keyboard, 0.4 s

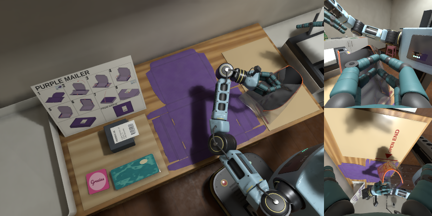R 645 755 604, -38 90 -22, 51 1 -86, 112, tips 18 -94 113, 19 92 114, -19 93 114, -19 -93 114. L 474 810 425, 95 5 -29, -29 -1 -96, 0, tips 18 10 130, 19 -4 128, -19 -9 130, -19 6 128. Base. Camera 1030, 0 93 38, 100 0 0

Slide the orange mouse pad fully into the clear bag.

R> a12 f54 w41 i9 q1 l16 L> d32 f31 w14 i1 j2
